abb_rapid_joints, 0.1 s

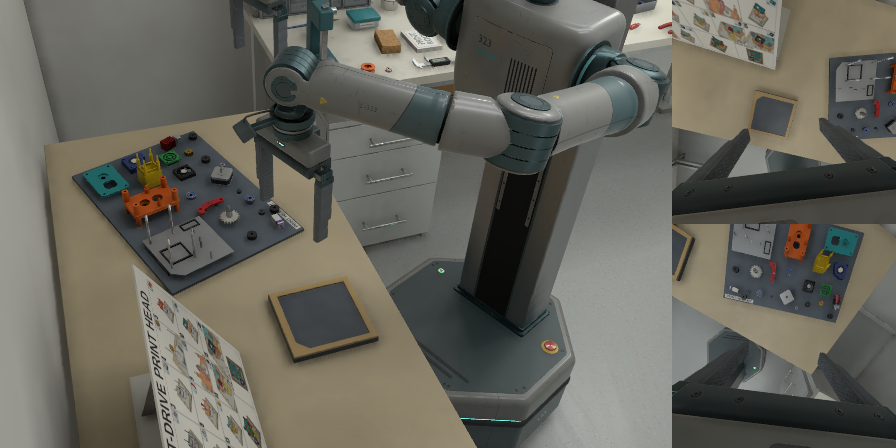R joints -10 122 20 121 -59 80 -143, 432 -422 286, 0 0 -100, 0 -100 0, 128. L joints 104 8 -91 66 102 -97 59, 692 -7 250, 0 0 -100, 0 -100 0, 128. Torso joints 645. Base. Camera 1300 704 1043, -53 -53 -66, -73 68 4
T_ROB_R: MoveAbsJ [-10.4,122.4,19.7,120.8,-58.9,80.0,-143.4], vmax, fine, tool0;
T_ROB_R: g_MoveTo 128.0;
T_ROB_L: MoveAbsJ [104.1,7.7,-90.7,65.5,102.2,-96.8,58.6], vmax, fine, tool0;
T_ROB_L: g_MoveTo 128.0;
Set_torso [644.7];
Set_base [0.0,0.0,0.0];

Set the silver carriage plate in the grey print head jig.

T_ROB_R: MoveAbsJ [-10.3,122.6,19.9,121.1,-58.7,79.9,-143.0], vmax, fine, tool0;
T_ROB_L: MoveAbsJ [104.1,8.1,-90.6,66.0,102.3,-96.7,58.7], vmax, fine, tool0;
Set_base [10.4,-35.8,3.2];
